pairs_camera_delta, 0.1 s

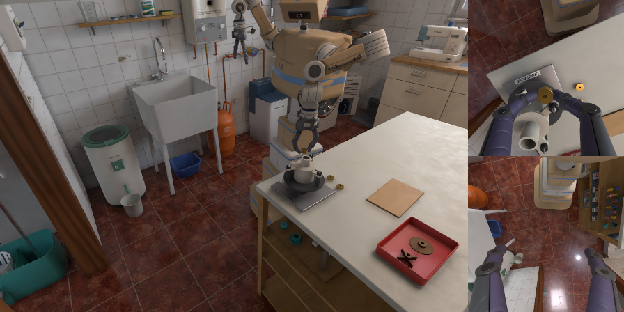R 34 -508 1349, 5 83 55, 39 49 -78, 126, tips 0 -74 146, 0 74 147. L 283 -26 1037, 4 84 55, 97 -16 16, 20, tips 0 17 146, 0 -20 146. Base. Camera 702, -5 -84 -55

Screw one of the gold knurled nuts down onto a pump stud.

R: position x=+0 y=+0 z=+0 | L: position x=-33 y=+3 z=-43 rotation rx=-1.2 ry=-23.4 rz=-15.4 grip=-15 thumb thumb_x=+0 thumb_y=-13 thumb_z=-5 index index_x=+0 index_y=+18 index_z=-7 | base forward=+0 left=+0 turn_left=+0.0
